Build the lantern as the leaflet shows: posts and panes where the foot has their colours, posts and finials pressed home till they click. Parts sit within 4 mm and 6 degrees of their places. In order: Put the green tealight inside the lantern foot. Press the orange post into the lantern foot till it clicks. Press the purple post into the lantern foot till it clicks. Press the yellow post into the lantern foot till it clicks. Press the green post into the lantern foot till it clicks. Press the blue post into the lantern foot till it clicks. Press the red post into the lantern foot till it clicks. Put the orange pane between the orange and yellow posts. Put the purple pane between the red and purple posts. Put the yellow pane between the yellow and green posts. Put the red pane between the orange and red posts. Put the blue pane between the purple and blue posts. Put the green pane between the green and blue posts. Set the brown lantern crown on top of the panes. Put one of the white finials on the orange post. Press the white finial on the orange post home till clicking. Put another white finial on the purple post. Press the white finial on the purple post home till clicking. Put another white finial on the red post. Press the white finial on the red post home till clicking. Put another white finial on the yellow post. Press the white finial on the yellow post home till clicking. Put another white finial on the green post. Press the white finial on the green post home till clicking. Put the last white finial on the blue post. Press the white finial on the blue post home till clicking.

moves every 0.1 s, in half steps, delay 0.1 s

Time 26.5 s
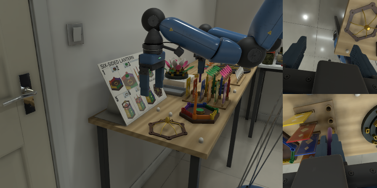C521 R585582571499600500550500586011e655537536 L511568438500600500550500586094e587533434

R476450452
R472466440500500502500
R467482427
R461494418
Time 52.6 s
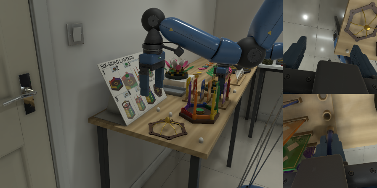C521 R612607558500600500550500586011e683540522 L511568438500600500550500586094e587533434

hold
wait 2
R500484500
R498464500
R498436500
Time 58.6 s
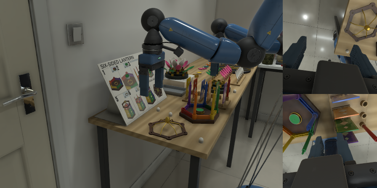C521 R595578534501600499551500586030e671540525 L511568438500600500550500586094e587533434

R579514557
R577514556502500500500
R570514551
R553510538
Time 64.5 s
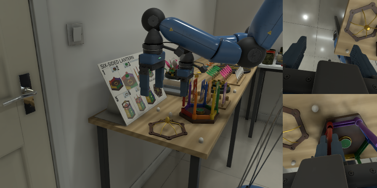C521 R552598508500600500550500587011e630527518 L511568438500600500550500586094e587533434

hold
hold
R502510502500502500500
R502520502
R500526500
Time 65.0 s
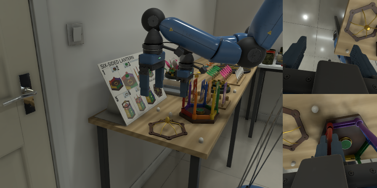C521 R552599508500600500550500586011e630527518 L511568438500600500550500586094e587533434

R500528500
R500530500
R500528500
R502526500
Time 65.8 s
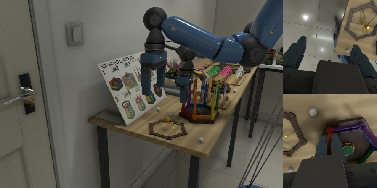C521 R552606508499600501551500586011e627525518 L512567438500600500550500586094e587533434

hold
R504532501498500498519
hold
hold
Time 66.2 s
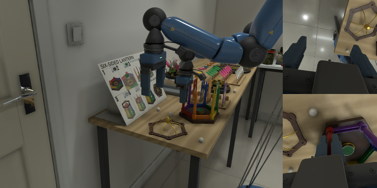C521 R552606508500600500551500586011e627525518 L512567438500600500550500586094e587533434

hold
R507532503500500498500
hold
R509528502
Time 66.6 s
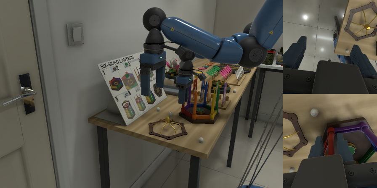C521 R551606507498600500551501586030e628525518 L512567438500600500550500586094e587533434

R507514503
R506494501
R502456502
R500418500500496500500
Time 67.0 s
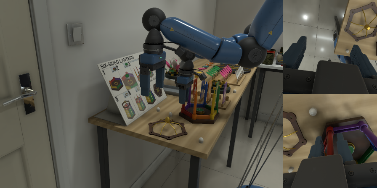C521 R552605508500600500551500586030e629526518 L511568438500600500550500586094e587533434

R504414499500482500500
R506430501500470500500
R507440505500464498500
R510446510502464498500
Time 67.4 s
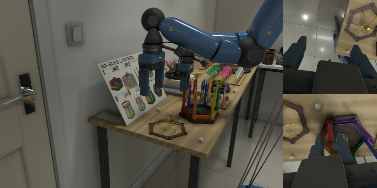C521 R552589508499600500540501592030e632528518 L511567438500600500550500586094e587533434

R518456517502466500500
R528468525500466500494
R537478533500464498500
R542486538500464500500
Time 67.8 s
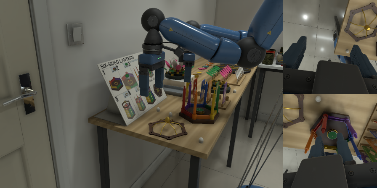C521 R556579511500600500514500599030e636530520 L511568438500600500550500586094e587533434

R544496538500464500500
R545502540500464500500
R543506540500464500500
R543506540502464498500
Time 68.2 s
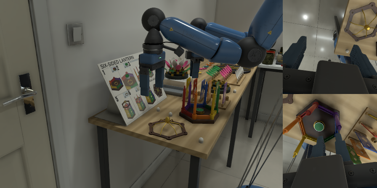C521 R566577520499600500486500599024e644534523 L511567438500600500550500586094e587533434

R542506538502462498500
R542506538500462500500
R545506540500464500500
R545504540500464500500
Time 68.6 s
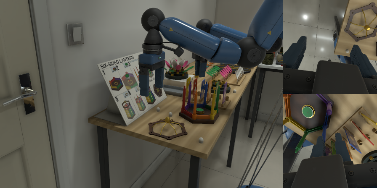C521 R575579529500600500459500591024e653537526 L511568438500600500550500586094e587533434

R544506538502464500500
R542508538502464500500
R542510538500464500500
R542514536500464500500
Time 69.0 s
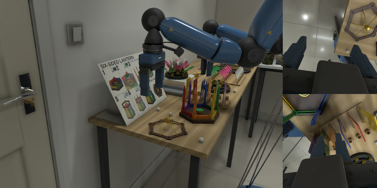C521 R585580537500600500435500576024e662539527 L511568438500600500550500586094e587533434

R537522533502464500500
R530526529502468500500
R518524517500476500500
R509520506500484500500
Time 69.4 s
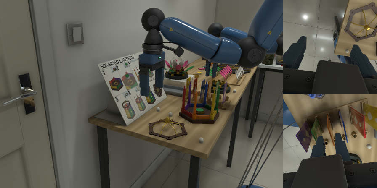C521 R593584545500600500418500557024e669540527 L511568438500600500550500586094e587533434

R502512502
hold
hold
hold
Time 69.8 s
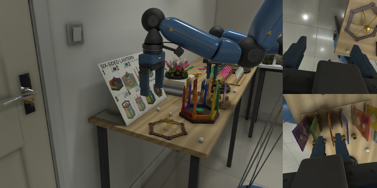C521 R594587546500600500414500551024e671540526 L511568438500600500550500586094e587533434

R498514502
R496534503500500498500
R498556500
R500570500
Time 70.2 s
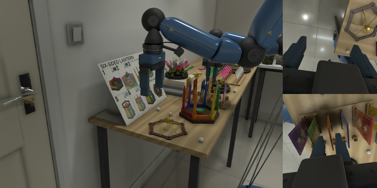C521 R593594546501600500414501551024e670540526 L511568438500600500550500586094e587533434

R502562500
R500538500
R500516500
R500504500
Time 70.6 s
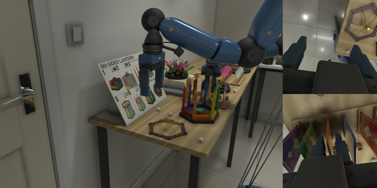C521 R593604546501600500414501551024e670540526 L511568438500600500550500586094e587533434

hold
R500500500500500500495
hold
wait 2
R500498500500500502495
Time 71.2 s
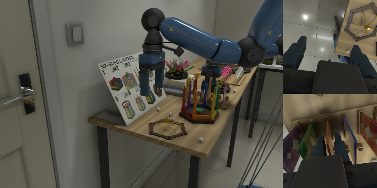C521 R593604546501600500414501551019e670540526 L511568438500600500550500586094e587533434

hold
R502500500500500500496
hold
R500500500500500500497
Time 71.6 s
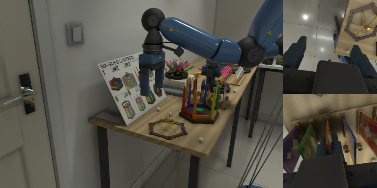C521 R593604546500600500414500551010e671540526 L511568438500600500550500586094e587533434

hold
hold
hold
R500484500500500500497
R500466500
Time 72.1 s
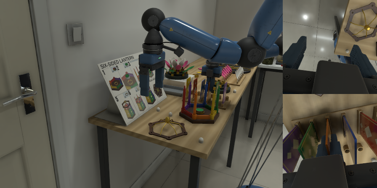C521 R593604546500600500414500551007e671540526 L511568438500600500550500586094e587533434

R500440500500508500500
R500418500500520500500
R502408498498528502500
R501410494499530506500
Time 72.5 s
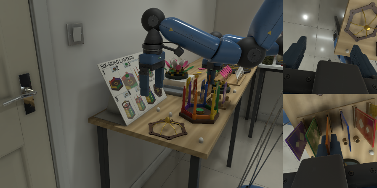C521 R593591546500600500418500557006e670540526 L511568438500600500550500586094e587533434

R501418485500530510500
R501428475499528515500
R497440464499526515500
R490452453496526511500
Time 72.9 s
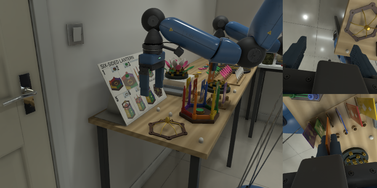C521 R593572542491600500434494575006e672540526 L511568438500600500550500586094e587533434

R482462440494528509500
R476470429493530506500
R470480420491530504500
R467488417490532502500
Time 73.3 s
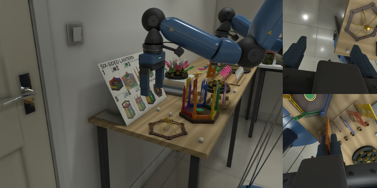C521 R589564528485599499453493588006e669540525 L511568438500600500550500586094e587533434

R466496413490534500500
R466500411489534498500
R464502413493532493500
R462504414494532491500
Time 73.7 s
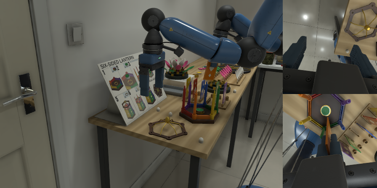C521 R582563511484599497473499596006e663539523 L511568438500600500550500586094e587533434

R463508420496530489500
R467510427498528488500
R478510451500520492500
R489508476501510494500
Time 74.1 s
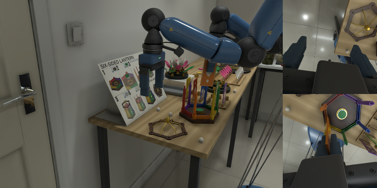C521 R575565494492600497496502600006e651536516 L511568438500600500550500586094e587533434

R496504493
hold
hold
hold
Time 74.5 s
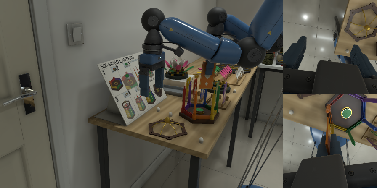C521 R573566490494600498501502600006e648535515 L511568438500600500550500586094e587533434

R498514498501500496500
R496530499502500491500
R496558499502500491500
R496586499503500495500
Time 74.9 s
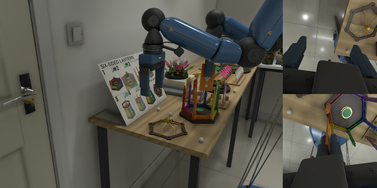C521 R573569490498600499501501600006e646534514 L511568438500600500550500586094e587533434

R500602500
R500600502500500500500
R502580502
R502558500
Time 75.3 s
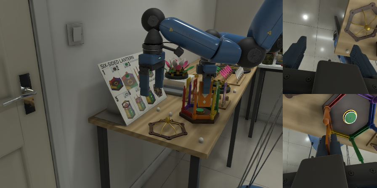C521 R572590490501600500501500600006e648535515 L511568438500600500550500586094e587533434

R500542498
R500530500
R500522500
R500520500
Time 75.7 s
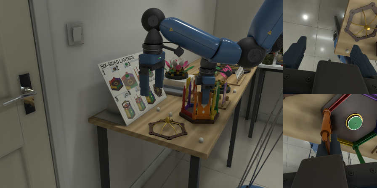C521 R572600490500600500501500600006e648535515 L511568438500600500550500586094e587533434

hold
hold
R500504500
hold
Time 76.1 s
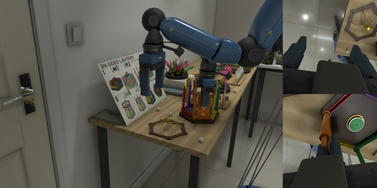C521 R572602490500600500501500600006e647535515 L511568438500600500550500586094e587533434

R500504500500500500518
hold
hold
hold
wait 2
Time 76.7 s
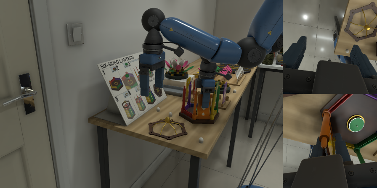C521 R572603490500600500501500600024e647535515 L511568438500600500550500586094e587533434

R500496500
R500482502
R500462502
R502438500500494500500
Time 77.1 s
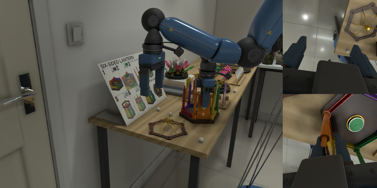C521 R572602490500600500501500600024e648535515 L511568438500600500550500586094e587533434

R504420501500488500500
R510422510500480500500
R518434521502474498500
R529450535502468498500
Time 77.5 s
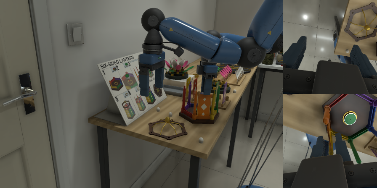C521 R573586491500600500492500600024e649535515 L511568438500600500550500586094e587533434

R541462549500466500500
R551478559500466500500
R554492565500464500500
R554502565500462500500
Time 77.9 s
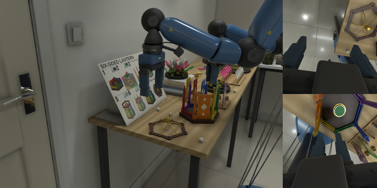C521 R583577503500600500464500593024e660539521 L511568438500600500550500586094e587533434

R556508564502462500500
R556514564502464498500
R554516565502464498500
R554518565500462500500
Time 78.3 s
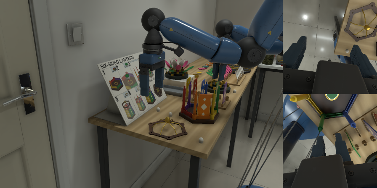C521 R593579515500600500442500582024e670540524 L511568438500600500550500586094e587533434

R556520564500462500500
R553522563502464500500
R548522558502466500500
R535520540500474500500
